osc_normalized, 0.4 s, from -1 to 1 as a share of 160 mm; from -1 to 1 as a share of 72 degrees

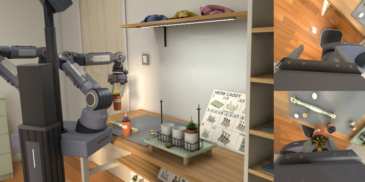R 335 -160 244, -21 1 -98, -4 -100 0, 55. L 222 270 288, 0 0 -100, 0 -100 0, 110. Base. Camera -1239 -980 564, 90 39 -17, 39 -92 -4

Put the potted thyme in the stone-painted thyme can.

[-0.219, -0.500, 0.442, 0.002, -0.001, -0.270, 0.11, 0.000, 0.000, 0.000, 0.000, 0.000, 0.000, -1.00, 0.000, 0.000, 0.000]
